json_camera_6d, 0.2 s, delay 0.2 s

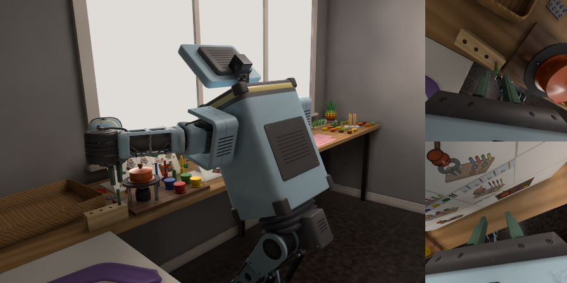R 145 74 1821, 4 97 22, 86 -14 48, 40. L -383 157 1268, 4 97 22, 48 -21 85, 27. Base. Camera 584, -4 -97 -22
{"right": {"position": [0.145, 0.074, 1.821], "rotation": [-0.503, -0.169, 0.848, 0.863, -0.144, 0.484], "gripper": 0.040}, "left": {"position": [-0.383, 0.157, 1.268], "rotation": [-0.874, -0.074, 0.480, 0.484, -0.214, 0.848], "gripper": 0.027}, "base": [0.000, 0.000, 0.000]}

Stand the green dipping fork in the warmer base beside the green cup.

{"right": {"position": [0.145, 0.074, 1.821], "rotation": [-0.503, -0.169, 0.848, 0.863, -0.144, 0.484], "gripper": 0.040}, "left": {"position": [-0.381, 0.200, 1.277], "rotation": [-0.874, -0.071, 0.480, 0.483, -0.222, 0.847], "gripper": 0.027}, "base": [0.000, 0.000, 0.000]}
